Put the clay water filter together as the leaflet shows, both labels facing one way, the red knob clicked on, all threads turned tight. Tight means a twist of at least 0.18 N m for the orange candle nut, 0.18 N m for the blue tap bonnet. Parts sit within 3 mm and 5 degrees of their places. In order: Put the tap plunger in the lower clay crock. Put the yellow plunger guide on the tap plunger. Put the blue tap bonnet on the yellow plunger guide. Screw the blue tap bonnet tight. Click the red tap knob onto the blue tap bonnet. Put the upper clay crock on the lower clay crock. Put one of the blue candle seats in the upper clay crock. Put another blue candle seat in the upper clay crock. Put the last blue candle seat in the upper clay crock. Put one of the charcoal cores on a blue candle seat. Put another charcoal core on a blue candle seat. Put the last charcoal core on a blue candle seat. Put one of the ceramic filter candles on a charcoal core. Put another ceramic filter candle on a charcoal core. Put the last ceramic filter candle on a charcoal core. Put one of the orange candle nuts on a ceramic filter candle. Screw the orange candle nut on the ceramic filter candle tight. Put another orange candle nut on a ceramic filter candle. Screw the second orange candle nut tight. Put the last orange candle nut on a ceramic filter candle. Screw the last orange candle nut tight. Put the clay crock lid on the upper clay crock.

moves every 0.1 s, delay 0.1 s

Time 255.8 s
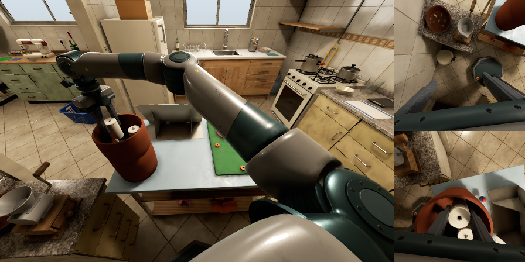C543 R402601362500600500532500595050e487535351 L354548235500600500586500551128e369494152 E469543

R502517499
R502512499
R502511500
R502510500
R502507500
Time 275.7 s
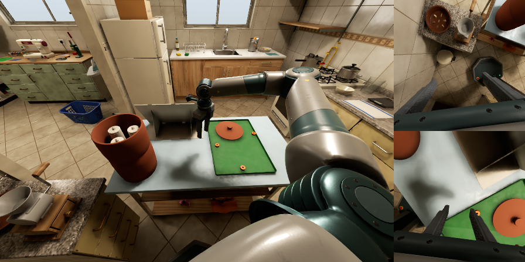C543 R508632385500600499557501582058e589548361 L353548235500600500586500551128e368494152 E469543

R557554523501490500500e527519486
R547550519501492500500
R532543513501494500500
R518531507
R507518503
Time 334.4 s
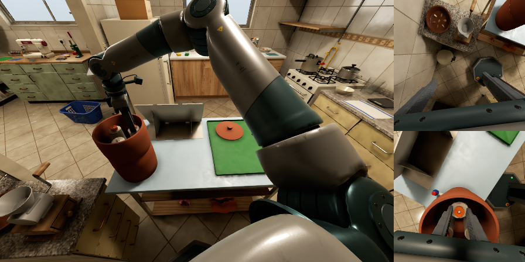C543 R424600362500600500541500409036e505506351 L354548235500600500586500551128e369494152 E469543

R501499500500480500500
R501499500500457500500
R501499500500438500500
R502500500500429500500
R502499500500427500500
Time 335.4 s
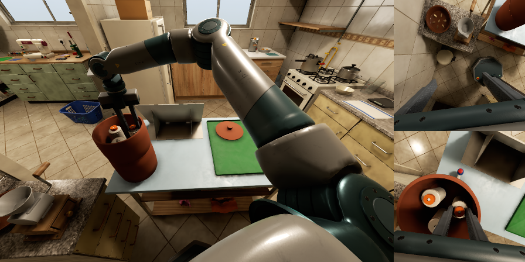C543 R424600363500600500592500539036e508517357 L354548235500600500586500551128e369494152 E469543

R501500500500426500500
R501499500500426500500
R502499499500426500500e499514504
R502499499500426500500
R502499499499426500500
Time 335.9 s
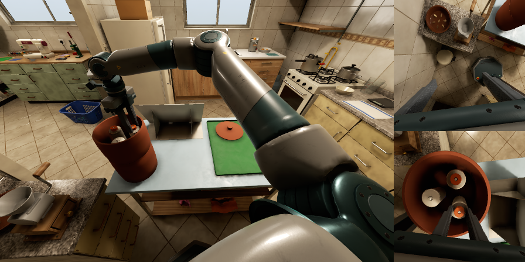C543 R424600363500600500510500600036e509523359 L354548235500600500586500551128e369494152 E469543

R502500500499425500500
R501499500499425501500e498511502
R502499500500425501500
R502499500500426501500
R502499499500426500500
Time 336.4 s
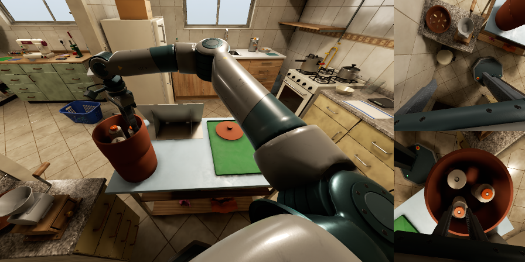C543 R424600363500600500417500556036e510528361 L354548235500600500586500551128e369494152 E469543

R502499499500426500500
R501499499500427500500
R501500499500445500500
R501499499500468500500
hold
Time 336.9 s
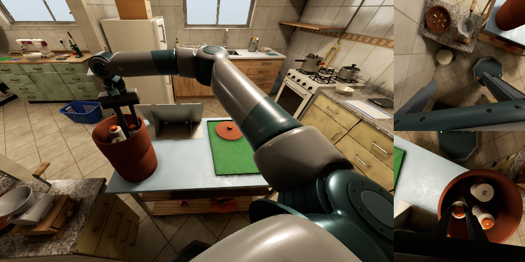C543 R424600363500600499407500464036e510532362 L354548235500600500586500551128e369494152 E469543

hold
hold
R502499500
R502499500500500500464
hold
hold
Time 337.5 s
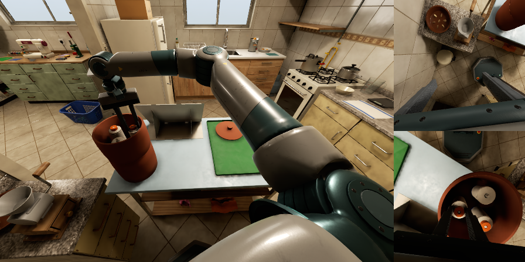C543 R424600363501600499409500458026e510533362 L354548235500600500586500551128e369494152 E469543

hold
R502499499500509500500
R502499499500531500500e498494498
R502499499501553500500
R502499499501567500500
R501499500500572500500
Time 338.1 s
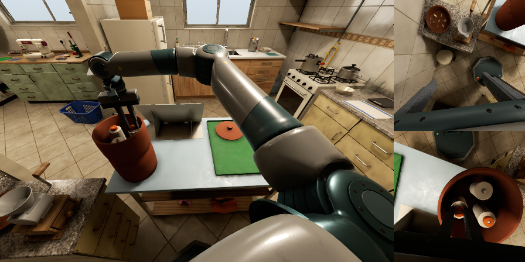C543 R424600363500600500401500484025e510531362 L354548235500600500586500551128e369494152 E469543

R502499500500574500500
R502499500500574500500
R502499500500575500500e497490497
R502499500500575500500
R502499500500575500500
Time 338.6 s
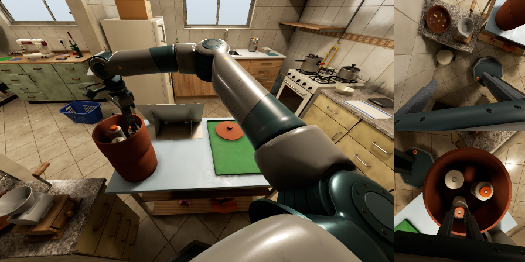C543 R424600363500600499437500578025e510528361 L354548235500600500586500551128e369494152 E469543

R502499500500574500500
R502499500500574500500e495488495
R502499500500574500500
R502499500500575499500
R502499500500575499500
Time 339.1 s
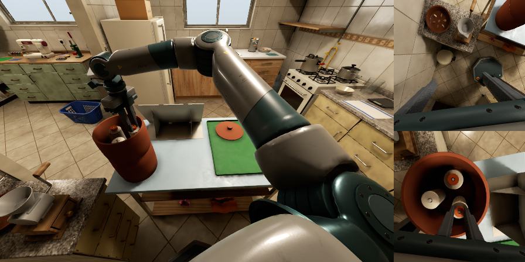C543 R424600363499600500538501592025e510523360 L354548235500600500586500551128e369494152 E469543

R502499500500575499500e493485492
R502499499500574499500
R502499499500574499500
R502499499500574499500
R502499499500575499500
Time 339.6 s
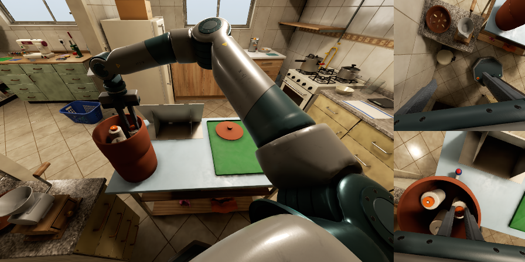C543 R424600363499600500599501511025e508516357 L354548235500600500586500551128e369494152 E469543

R502499499500575499500
R502500499500575499500e490483487
R502499499500566499500
R502499499500544499500
hold
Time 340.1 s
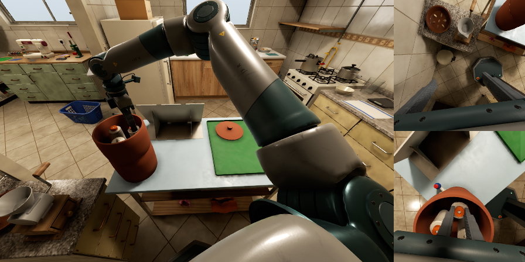C543 R424600363500600500558500419025e506509353 L354548235500600500586500551128e369494152 E469543

hold
hold
hold
R502499499500500500511
hold
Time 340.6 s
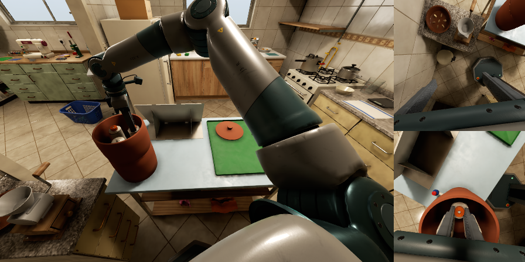C543 R424600363500600500542500409025e505507351 L354548235500600500586500551128e369494152 E469543

R502499500500498500500
R502499500500481500500
R502500500500458500500
R502500500500438500500
R501499500499429500500
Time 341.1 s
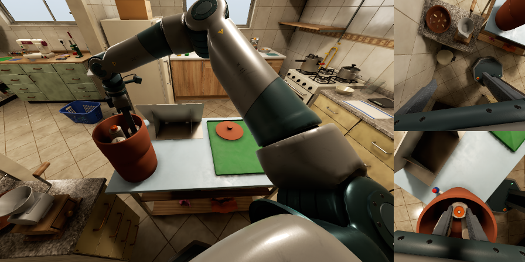C543 R424600363500600500557500418036e506509353 L354548235500600500586500551128e369494152 E469543

R502499500499426500500
R501499500500426500500
R501499499500425501500e502516507
R501499499500425501500
R502499499500426500500
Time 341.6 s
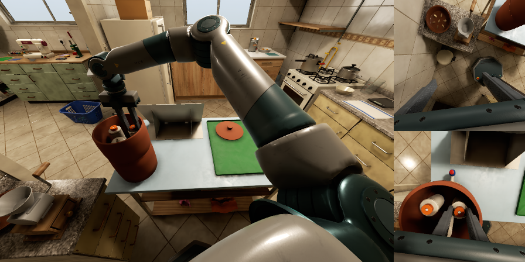C543 R424600363500600500600500508036e508516357 L354548235500600500586500551128e369494152 E469543

R502499500500426500500
R502499500500426500500
R502499500500425501500
R502500499500425501500e500514505
R502500499500426500500
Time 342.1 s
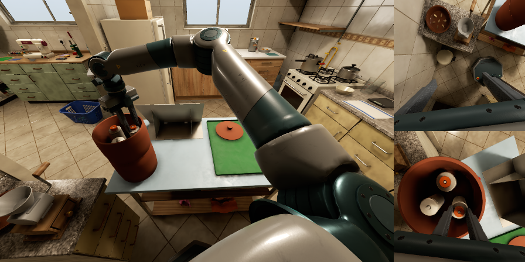C543 R424600363500600500540500591036e509522359 L354548235500600500586500551128e369494152 E469543

R502499499500426500500
R501499500500426500500
R501499500500426500500
R502499500500425500500e498511502
R502500499500425500500
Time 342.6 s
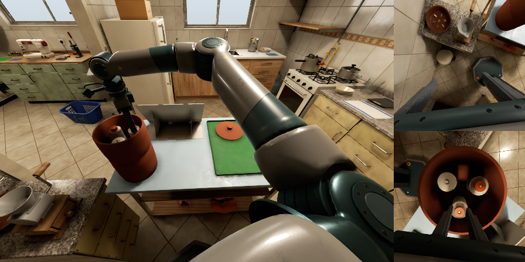C543 R424600363500600500439500579036e510528361 L354548235500600500586500551128e369494152 E469543

R502499499500425500500
R502499499500426500500
R501499499500427500500
R501499500500445500500
R501499500500468500500
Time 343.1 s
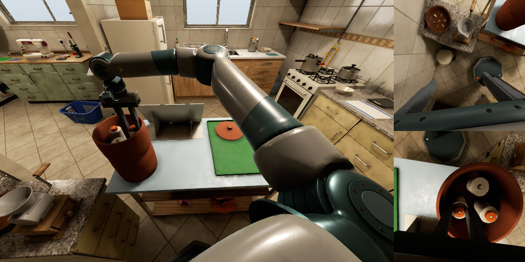C543 R424601363500600500401500485036e510532362 L354548235500600500586500551128e369494152 E469543

hold
hold
R502499499
hold
R502499499500500500464
hold
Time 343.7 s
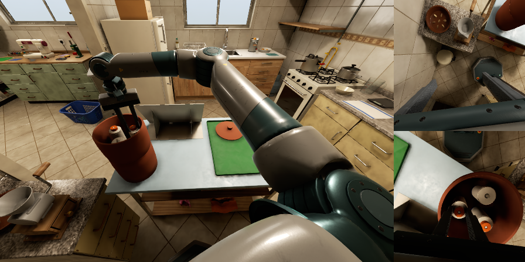C543 R424601363500600500409500458036e510533362 L354548235500600500586500551128e369494152 E469543

hold
hold
R502499500500509500500e497496498
R502499500500531500500
R502499500500554500500
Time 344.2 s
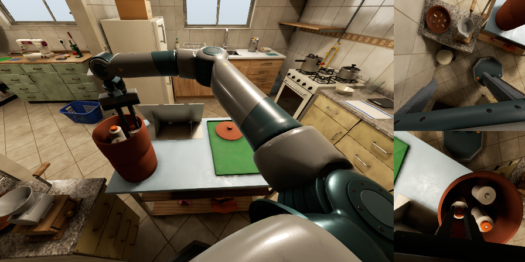C543 R424600363500600500407500462025e510533362 L354548235500600500586500551128e369494152 E469543

R502499500500568500500
R502499500500573500500
R502499500500575500500
R502499500500575500500e497491497
R502499500500575500500
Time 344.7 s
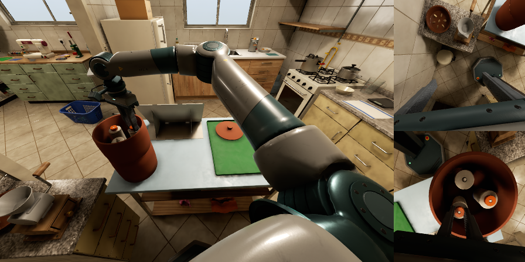C543 R424600363500600500416500555025e510530362 L354548235500600500586500551128e369494152 E469543

R502499500500575500500
R502499500500576500500e495487495
R502499500500576500500
R502499499500575500500
R502499499500575500500
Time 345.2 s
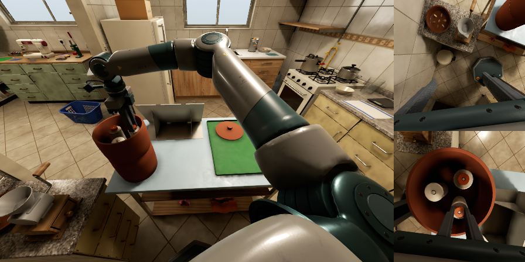C543 R424601363500600500509500600025e510524360 L354548235500600500586500551128e369494152 E469543

R502499499500575500500
R502499499500575500500
R502499499500575500500e494486493
R502499499500573500500
R502499499500566500500
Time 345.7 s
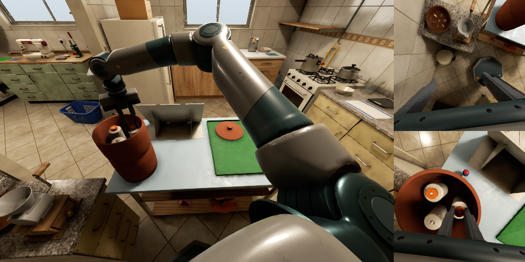C543 R424601363500600500592500539025e509519358 L354548235500600500586500551128e369494152 E469543

R502499499500556500500
R502499499500543500500
R502499499500531500500
R502499499500519500500
hold
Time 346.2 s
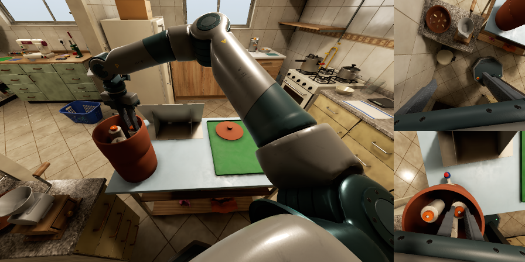C543 R424601363500600500596500472025e508515356 L354548235500600500586500551128e369494152 E469543

hold
hold
hold
R502499499500501500515
hold
hold
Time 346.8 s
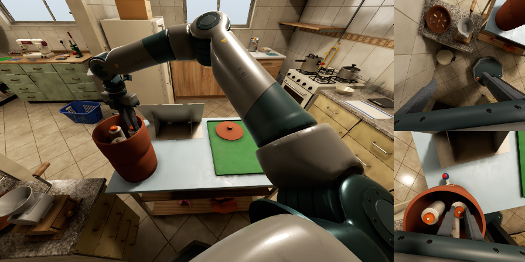C543 R424601363500600500595500468026e508514356 L354548235500600500586500551128e369494152 E469543

R501499500
R501494500
R501483500
R506467501500498500500
R516452505500495500500
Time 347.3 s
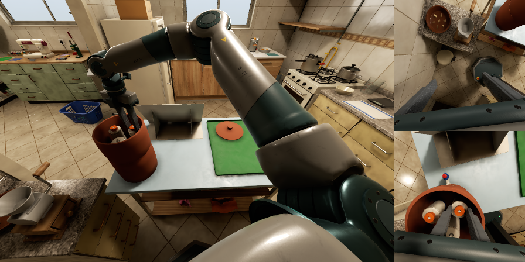C543 R424598363500600500594500467040e508513355 L354548235500600500586500551128e369494152 E469543

R532451510499492500500e530476500
R554467518500488500500
R572491524500484500500
R582510527500481500500
R584520528499479500500
